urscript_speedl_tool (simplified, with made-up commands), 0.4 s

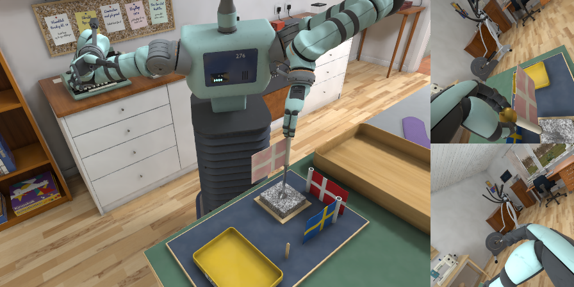R -295 240 652, 76 9 -65, -65 11 -75, 81, tips 13 -10 103, 18 89 104, 3 90 105. L 168 408 626, 0 100 0, 29 0 96, 18, tips 12 -23 105, 20 -55 106, 5 -54 105. Base. Camera 689, -4 57 82, 100 6 0

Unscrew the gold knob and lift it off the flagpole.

right: speedl(in_tool([0.000, 0.000, 0.000, 0.00, 0.00, 0.00]), a=5)
right: rq_move(0)
right: set_thumb([0.000, 0.000, 0.000])
right: set_index([0.000, 0.000, 0.000])
right: set_middle([0.000, 0.000, 0.000])
left: speedl(in_tool([0.001, -0.001, 0.000, 0.00, 0.01, -0.74]), a=5)
left: rq_move(251)
left: set_thumb([0.005, -0.018, -0.009])
left: set_index([-0.001, 0.009, -0.003])
left: set_middle([-0.001, 0.013, -0.006])
set_base([0.000, 0.000, 0.000])
